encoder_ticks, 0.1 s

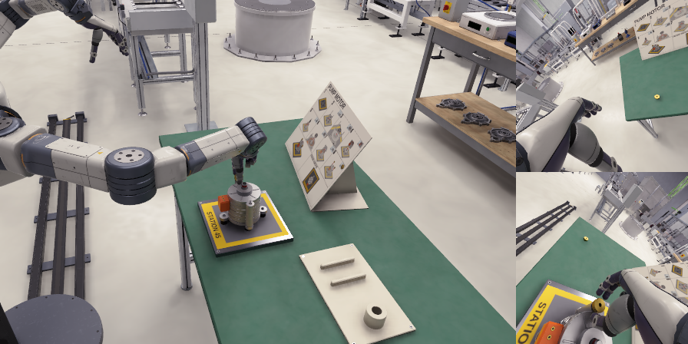R joints 97 70 -100 71 125 -65 -59, 580 -458 995, 1 0 -100, 61 79 1, 32, tips 15 24 124, 24 70 125, 6 71 125, -10 40 66, -22 39 60. L joints 116 34 -79 110 83 -97 74, 496 86 1226, 0 0 -100, -100 0 0, 96, tips 15 12 123, 21 -106 124, 4 -106 125, -13 -107 122, -28 -104 102. Torso joints 693. Camera -127 -1220 1714, 60 58 -56, 71 -70 4
3146,2840,909,2857,3467,1311,1377,32,15,24,124,24,70,125,6,71,125,-10,40,66,-22,39,60,3371,2439,1146,3297,2995,940,2893,96,15,12,123,21,-106,124,4,-106,125,-13,-107,122,-28,-104,102,693

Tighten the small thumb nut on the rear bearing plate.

3146,2840,908,2859,3465,1313,1380,29,15,26,124,24,68,125,6,69,125,-10,40,66,-22,39,60,3371,2439,1146,3296,2995,941,2892,96,15,12,123,21,-106,124,4,-106,125,-13,-107,122,-28,-104,102,693
